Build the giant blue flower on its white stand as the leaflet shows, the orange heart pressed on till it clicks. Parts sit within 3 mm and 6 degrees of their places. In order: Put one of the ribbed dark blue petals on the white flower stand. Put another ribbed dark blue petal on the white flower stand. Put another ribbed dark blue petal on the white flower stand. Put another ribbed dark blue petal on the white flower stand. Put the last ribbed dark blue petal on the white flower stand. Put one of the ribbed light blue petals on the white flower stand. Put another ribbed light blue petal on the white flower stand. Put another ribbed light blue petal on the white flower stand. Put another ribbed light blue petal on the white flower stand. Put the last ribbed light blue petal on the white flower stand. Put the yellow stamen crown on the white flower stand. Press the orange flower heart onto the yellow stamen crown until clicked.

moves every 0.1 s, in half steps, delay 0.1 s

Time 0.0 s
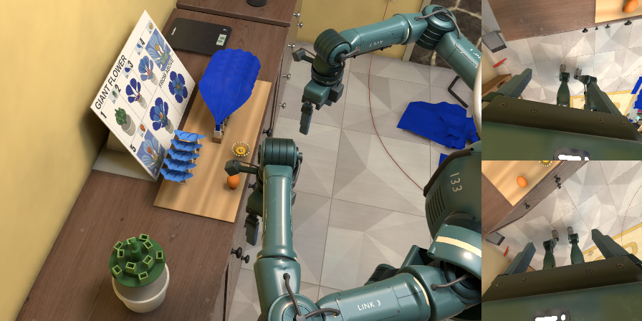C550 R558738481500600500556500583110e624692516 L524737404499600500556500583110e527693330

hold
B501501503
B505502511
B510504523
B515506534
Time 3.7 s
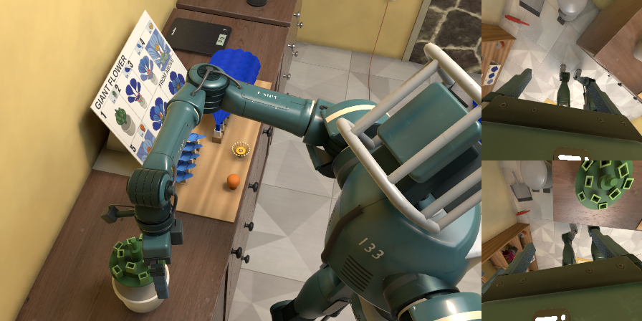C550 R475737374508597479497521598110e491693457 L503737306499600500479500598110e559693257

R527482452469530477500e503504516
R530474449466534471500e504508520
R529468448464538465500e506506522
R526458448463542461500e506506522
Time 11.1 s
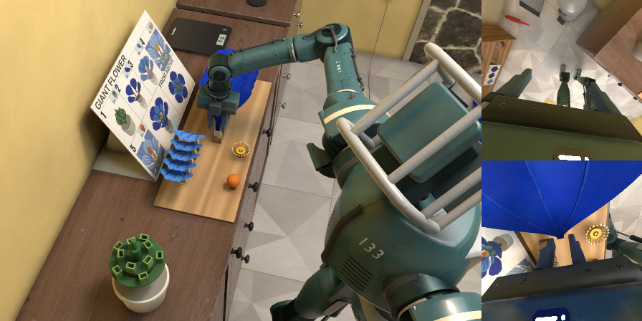C550 R497790518499600495598500479027e568708517 L503737306499600500479500598110e559693257

R500500500500500500496
hold
R500500500500500500496
hold
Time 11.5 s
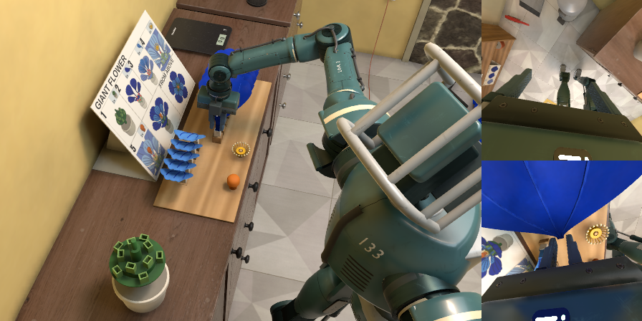C550 R497790518499600495598500479019e568708517 L503737306499600500479500598110e559693257

R500500500500500500496
hold
R500500500500500500497
hold
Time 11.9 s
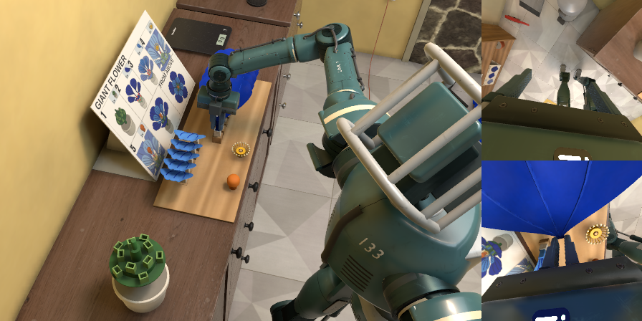C550 R497790518499600495598500479012e568708517 L503737306499600500479500598110e559693257

R500500500500500500497
R499500499504500499500
R499500499509500498500
R499496499
R500490500
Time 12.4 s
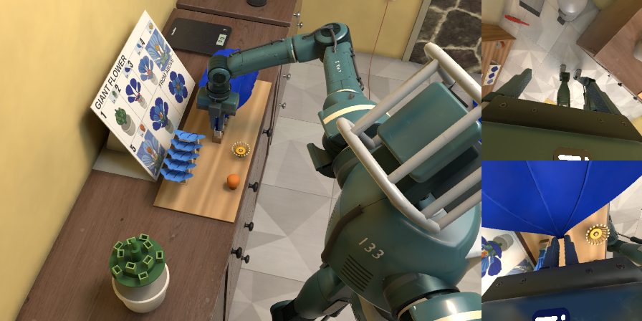C550 R497790518500600498598500479011e567708517 L503737306499600500479500598110e559693257

R500486500
R500484500
R500488500
hold
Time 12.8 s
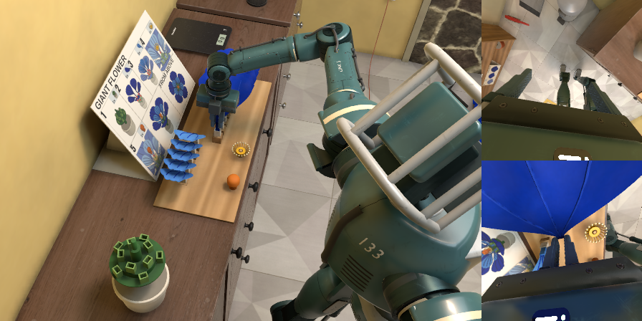C550 R497787518500600498598500479011e568708517 L503737306499600500479500598110e559693257

hold
hold
R500484500
R500464500e513504499
R501442499e520508498
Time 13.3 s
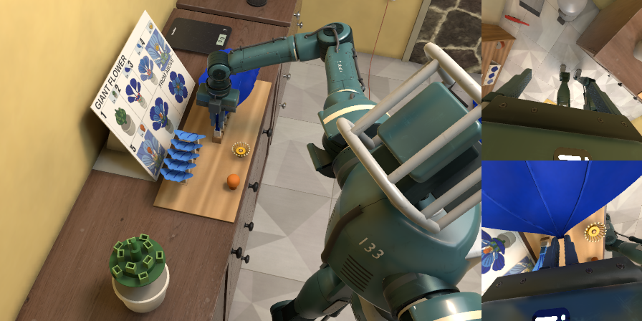C550 R497786518500600498598500479011e569708517 L503737306499600500479500598110e559693257

R500428497500498500500
R493414480500490500500
R486408459501480499500
R473418430501462499500
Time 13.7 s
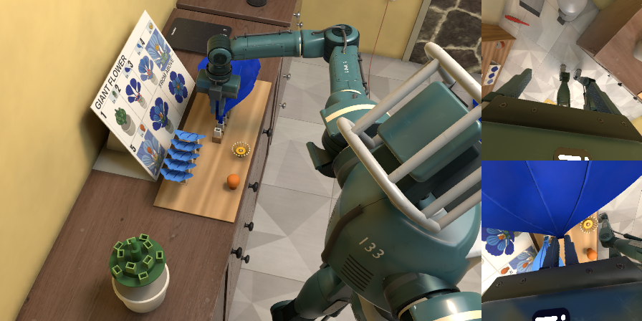C550 R497771516499600498598500482011e572709517 L503737306499600500479500598110e559693257

R463436404501444499500
R457448388500432500500
R456456387500428500500
R456458387500428500500
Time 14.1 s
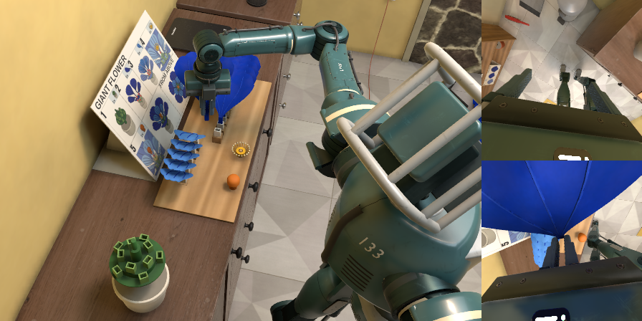C550 R489755497500600499598500520011e562706517 L503737306499600500479500598110e559693257

R456458384500426500500
R458458385501426501500
R457458388501428501500
R456456387500426500500e399474455
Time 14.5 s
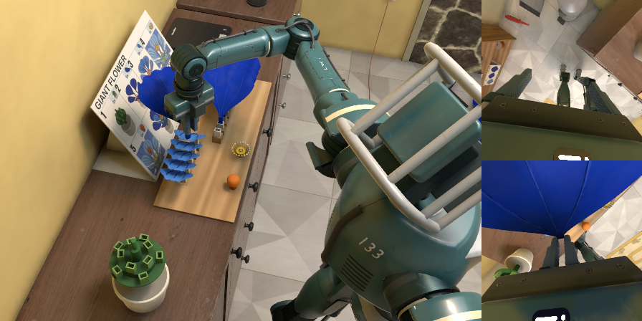C550 R480746473500600500573500568011e542703514 L503737306499600500479500598110e559693257

R455458385500426500500e404464449
R456456387500426503500e405466437
R458458385500428503500e412468431
R458466385499428501500
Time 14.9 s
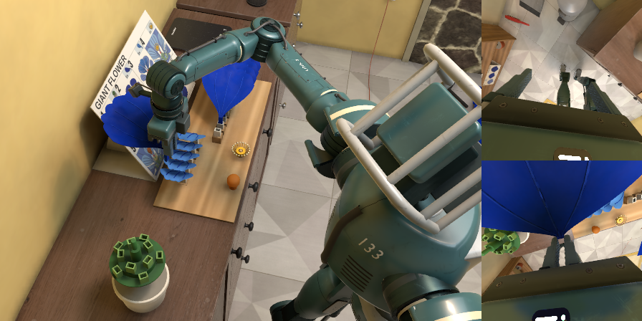C550 R470737449499600501526500597011e521696502 L503736306499600500479500598110e559693258

R456470384499428501500
R455478380500426503500
R454488378500428503500
R454496381499434501500
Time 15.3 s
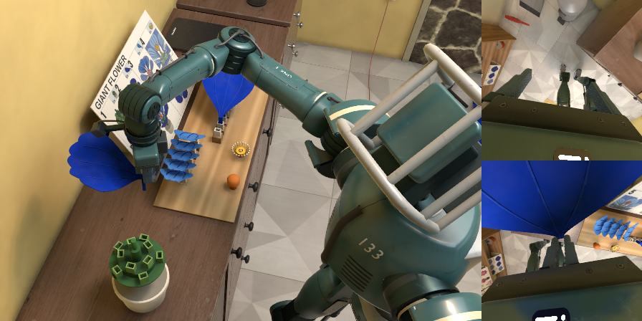C550 R461730423499600500472500596011e503691484 L503736306499600500479500598110e559693258

R455502382499444501500e453490392
R457516391500464503500e463494394
R462532406500482503500
R474554437499492501500
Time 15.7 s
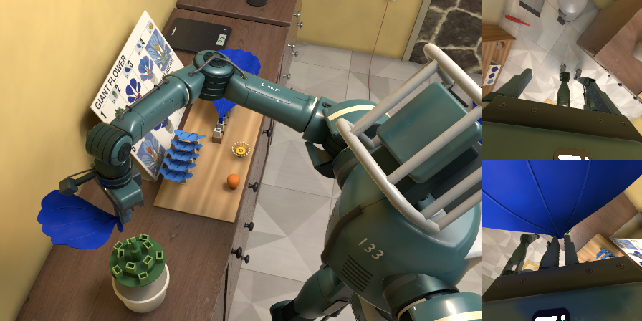C550 R451731398499600499436500577011e492689460 L503737306499600500479500598110e559693258

R486566472
R493560495
R497546500
R500524500
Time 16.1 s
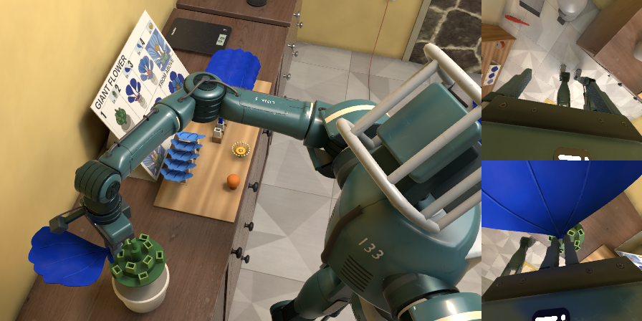C550 R447743389499600499433500574011e490695452 L503737306499600500479500598110e559693258

hold
R500500503
hold
hold
